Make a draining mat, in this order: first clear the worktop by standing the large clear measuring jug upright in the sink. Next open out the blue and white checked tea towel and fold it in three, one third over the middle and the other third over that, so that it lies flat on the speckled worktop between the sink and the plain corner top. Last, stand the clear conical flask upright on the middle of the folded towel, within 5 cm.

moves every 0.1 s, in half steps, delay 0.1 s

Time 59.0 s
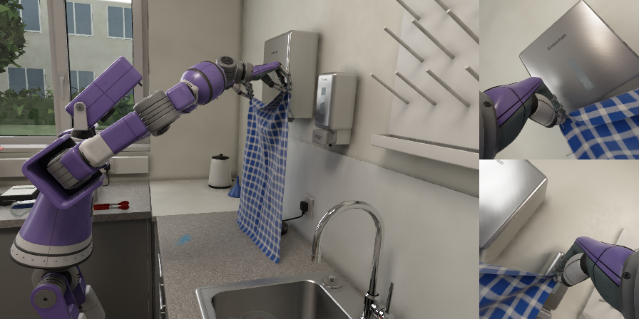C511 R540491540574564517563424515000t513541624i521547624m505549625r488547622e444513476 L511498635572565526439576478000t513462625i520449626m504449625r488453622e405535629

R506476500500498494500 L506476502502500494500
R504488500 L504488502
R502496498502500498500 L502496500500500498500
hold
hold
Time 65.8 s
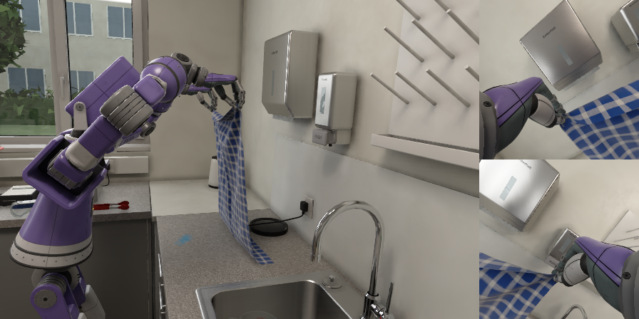C511 R497509526550586512583448520000t513541624i521547625m505550625r488547622e434511449 L468516623548586517419551471000t513461625i520449626m504449625r488453622e385539645

R439544480494500526500e484500477 L439544484492500524500
R441552480492500526500 L441552484492502526500
R443560480492500528500 L443562484490502527500
R447570484492498528500 L447570484490502527500
R449582484492498530500 L447582484490502527500e469518514
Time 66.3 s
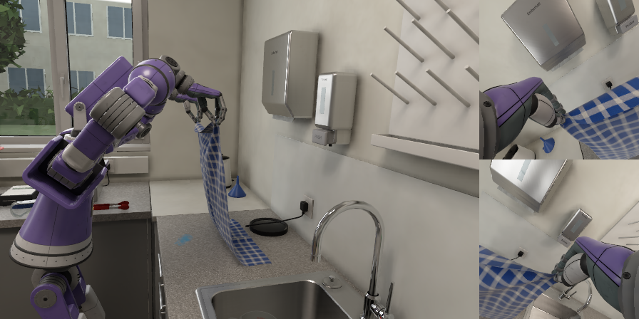C511 R480523521530595507593470523000t513541624i522547625m505550625r488547622e430513443 L452530619529595510410530468000t513461625i520449626m504449625r488453622e379541648

R449586484492498530500 L449584484492502528500e467520514
R447588484492498530500 L447588484490502529500e465522514
R451584485492498528500 L449584484490502529500
R451590485492498530500 L449590484490502529500
R451586487492498530500e501520486 L451586487492502528500
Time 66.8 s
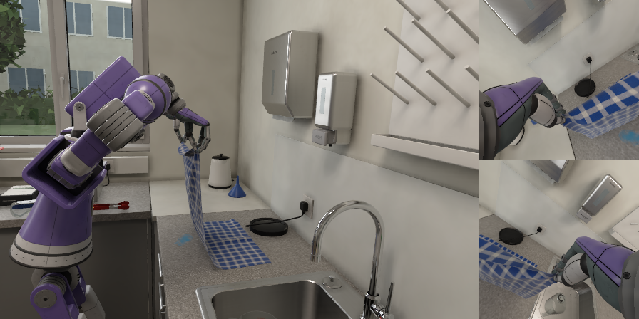C511 R466546516505600500596495526000t513542624i522548625m505550626r488547622e431519438 L437552614504600502405505468000t513461625i520449626m504448625r488453622e370547652

R449588484492498530500 L451588487490502529500
R449586484492498528500 L451586487490502529500
R449590484492498530500m500489494 L449590484490502529500
R453584487494498528500 L453584485492502526500
R455580487494498526500 L455580487492502524500
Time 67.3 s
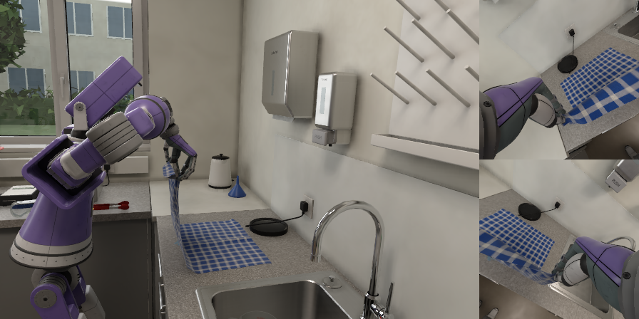C511 R452568512480598493594521527000t513542624i522548625m506551626r488547622e432526434 L423575610479598493407478471000t513461625i520449626m504448625r488453622e362553654

R467558490495498520500e503516492 L467558490493502520500
R478538492495498514500 L476538494495502514500
R488520497t505530485 L488520497
R496506500500500502500 L496506500500500502500
R500500500 L500500500
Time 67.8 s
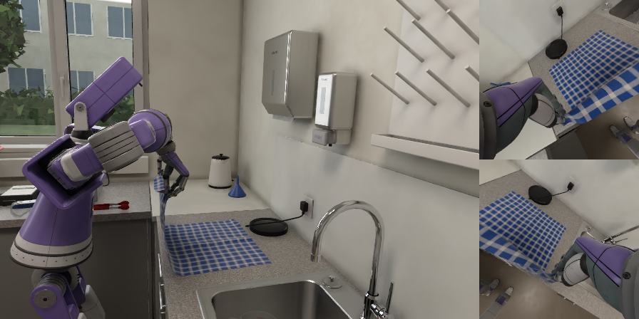C511 R445580510467594490590534527000t514543624i522548625m507551626r488547622e433530433 L416587608467594490410466473000t513461625i520449626m504448625r488453622e356557654

hold
hold
hold
hold
hold
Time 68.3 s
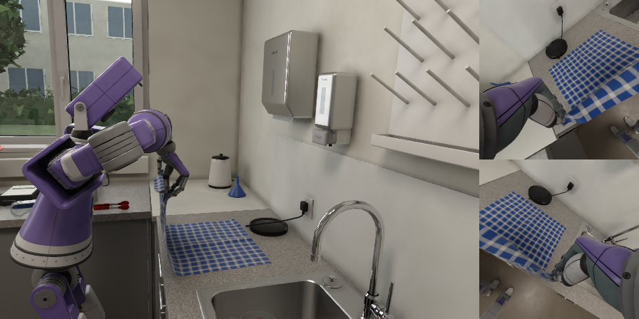C511 R445580510467594490590534527000t514543624i522548625m507551626r488547622e433530432 L416587608467594490410466473000t513461625i520449626m504448625r488453622e356557654

hold
hold
hold
hold
hold
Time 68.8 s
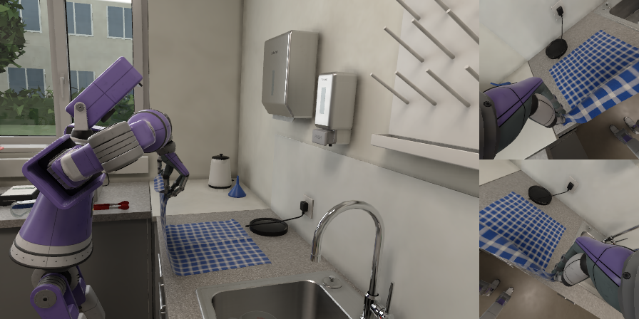C511 R445580510467594490590534527000t514543624i522548625m507551626r488547622e433530432 L416587608467594490410466473000t513461625i520449626m504448625r488453622e356557654

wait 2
R500512500500500502500 L498512500
R498526500500502504500 L496526500500498502500
R498548498498502506500 L492546499498498506500
R498562498498502506500 L490562497498496506500
R500572498497502508500 L490572499498496506500
